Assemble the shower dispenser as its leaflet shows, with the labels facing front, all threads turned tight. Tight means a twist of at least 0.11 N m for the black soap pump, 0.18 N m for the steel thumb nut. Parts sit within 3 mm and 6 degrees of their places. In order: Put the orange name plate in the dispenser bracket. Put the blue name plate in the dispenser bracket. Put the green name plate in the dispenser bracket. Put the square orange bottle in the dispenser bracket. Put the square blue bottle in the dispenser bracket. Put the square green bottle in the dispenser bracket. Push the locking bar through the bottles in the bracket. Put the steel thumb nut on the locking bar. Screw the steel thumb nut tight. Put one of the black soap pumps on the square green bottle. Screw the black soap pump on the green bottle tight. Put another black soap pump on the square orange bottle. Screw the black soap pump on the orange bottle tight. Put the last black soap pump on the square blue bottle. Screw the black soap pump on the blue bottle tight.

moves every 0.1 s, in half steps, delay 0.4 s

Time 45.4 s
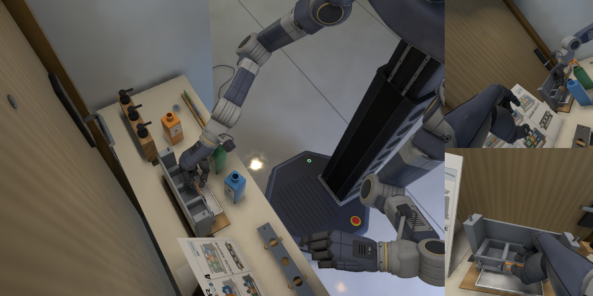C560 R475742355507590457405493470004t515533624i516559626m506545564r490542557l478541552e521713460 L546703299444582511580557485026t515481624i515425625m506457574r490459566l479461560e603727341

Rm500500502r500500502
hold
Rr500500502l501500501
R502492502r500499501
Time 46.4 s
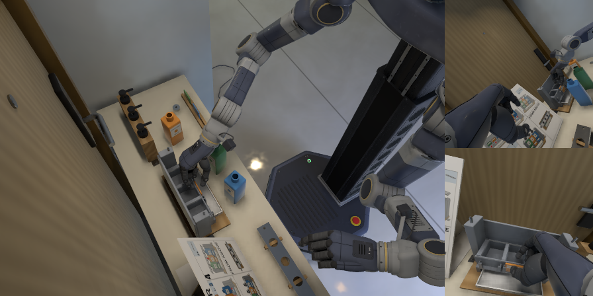C560 R476740355507590457405493470007t515531624i516563625m507543574r490540566l479540559e520712460 L546703299444582511580557485026t515481624i515425625m506457574r490459566l479461560e603727341

R491494598535492509500e492468551
R491500600537492511500e498472551
R494506601537492511500e506476552
R496512601535494511500e512478553
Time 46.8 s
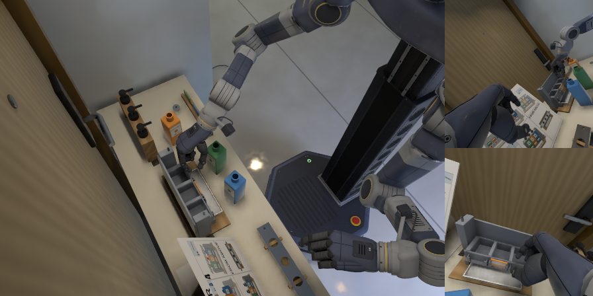C560 R473733368505595468406494467007t515531624i516563625m507543574r490540566l478539560e517708467 L546703299444582511580557485026t515481624i515425625m506457574r490459566l479461560e603727341

R497516598535494511500e516478552
R499520596535492513500e522480551
R502524593533492514500e526482550
R503526587531494512500e527482546
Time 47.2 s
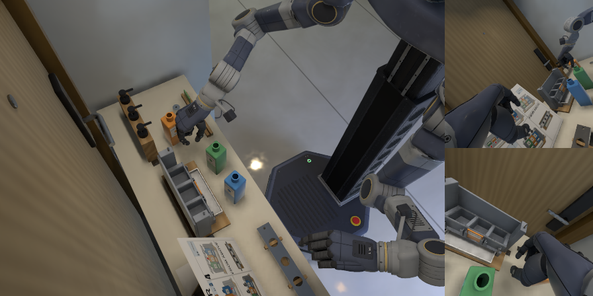C560 R471733390498600494408496460007t515531624i516563625m507543574r490540566l478539560e518702478 L546703299444582511580557485026t515481624i515425625m506457574r490459566l479461560e603727341

R503528577527496511500e526484540
R505528566522496510500
R505526556518496507500
R505522548511498504500
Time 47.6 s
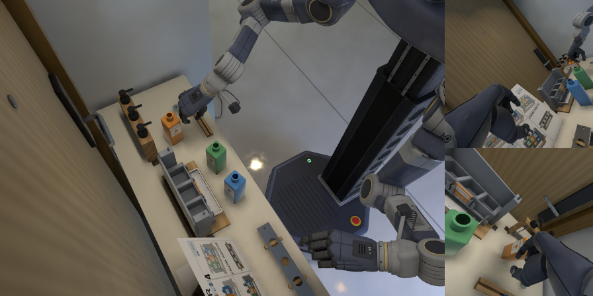C560 R470738412488597519411498455007t515531624i516563625m507543574r490540566l478539560e523698490 L546703299444582511580557485026t515481624i515425625m506457574r490459566l479461560e603727341

R503522536505498503500
R503518526
R503508514
hold
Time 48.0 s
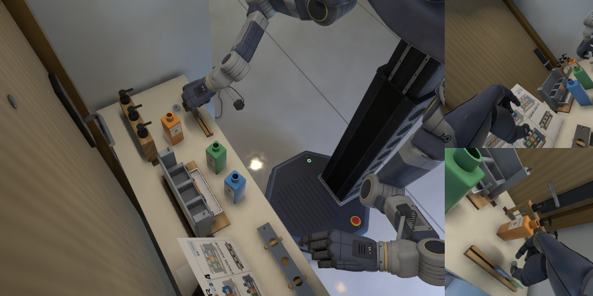C560 R471744428480592535412500452007t515531624i516563625m507543574r490540566l478539560e529695498 L546703299444582511581557485026t515481624i515425625m506457574r490459566l479461560e603727341

hold
hold
hold
R502512500500502500500
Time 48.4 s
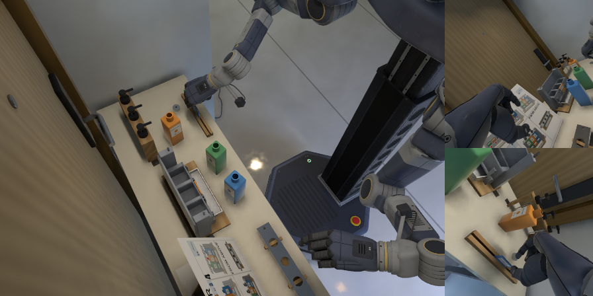C560 R471747434479591537413500451007t515531624i516563625m507543574r490540566l478539560e534694501 L546703299444582511581557485026t515481624i515425625m506457574r490459566l479461560e603727341

R502524500
R502528500
R502524500
R502520500
R502516500
